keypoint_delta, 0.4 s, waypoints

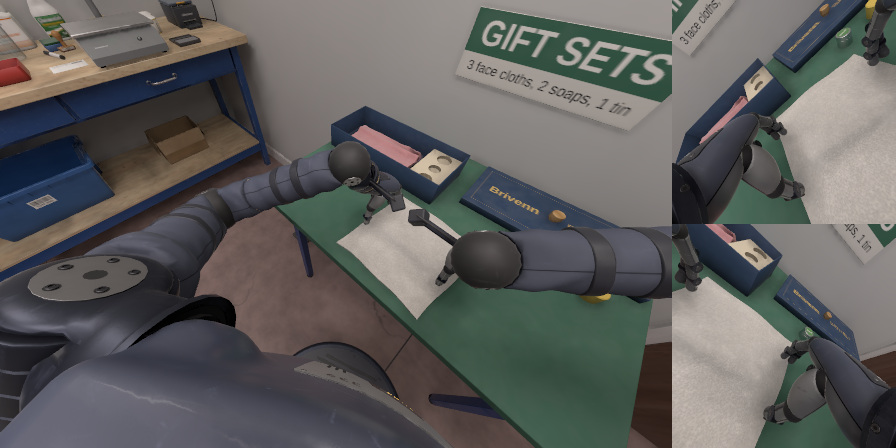R 251 447 207, 1 100 -1, 73 0 68, 78, tips 15 0 124, 24 93 126, 7 93 125, -10 40 66, -21 39 59. L 114 448 363, 0 100 0, -78 0 -62, 78, tips 15 0 124, 24 -93 125, 6 -93 125, -10 -41 66, -21 -39 60. Base. Camera 496, 0 81 58, 100 0 0

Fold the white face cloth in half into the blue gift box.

R499534499502501503502499503t500499500m500500500r500500500l501500500 L499535500501500500501499501t500500500r500500500l500500500 B500500500
